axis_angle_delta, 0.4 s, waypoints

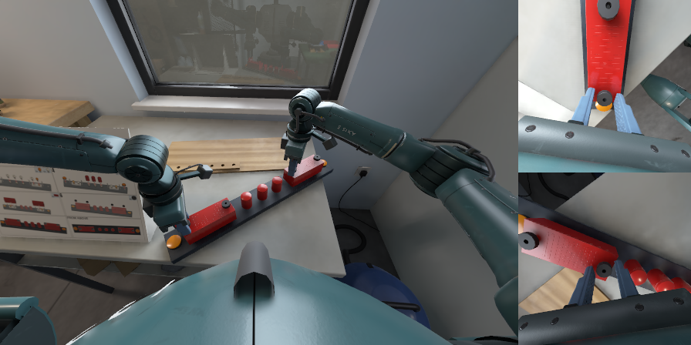R 507 -118 83, 0 0 -100, -93 38 0, 32. L 320 178 82, 0 0 -100, -93 -36 0, 32. Base. Head -1 46. Camera 110 -1 474, 70 -1 -72, -2 -100 0

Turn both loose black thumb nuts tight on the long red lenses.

right position: 0.0 -0.1 0.0; rotation: 0.00 0.00 1.00 23.1
left position: 0.0 0.0 0.0; rotation: 0.00 0.00 1.00 23.5
base: 0.0 0.0 0.0
